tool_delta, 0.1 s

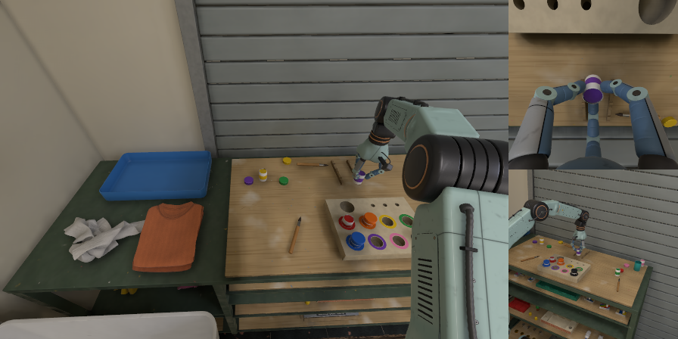R 392 536 543, 0 100 0, -89 0 46, 27, tips 0 -21 146, 18 10 146, -19 11 146. Base. Camera 622, 0 69 73, 100 0 0

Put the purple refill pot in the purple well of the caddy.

R543485479499501489485t500509496i489494495m510494495 B500500500
